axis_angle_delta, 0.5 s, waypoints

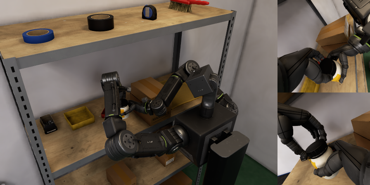R 347 309 155, 27 89 -35, 96 -29 1, 54, tips 14 6 105, 17 72 105, 3 73 105, -11 75 102, -23 73 92. L 345 304 211, -1 -1 -100, -70 71 0, 48, tips 14 -11 104, 18 -71 105, 3 -70 105, -11 -63 102, -23 -65 91. Camera -482 768 853, 70 -48 -53, -57 -82 0

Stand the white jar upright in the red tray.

right position: 0.0 -0.3 0.1; rotation: 0.20 0.03 0.98 1.1; gripper: 5.9; thumb: 0.0 -0.3 0.0; index: 0.0 0.3 0.0; middle: 0.0 0.3 0.0; ring: 0.0 0.4 0.0; little: 0.0 0.2 0.0
left position: 0.0 0.1 0.2; rotation: 0.15 0.08 -0.99 0.7; gripper: 3.1; thumb: -0.8 -3.2 -1.0; index: 0.0 2.1 -0.3; middle: 0.1 1.2 -0.3; ring: 0.1 0.5 -0.1; little: 0.0 0.0 0.0
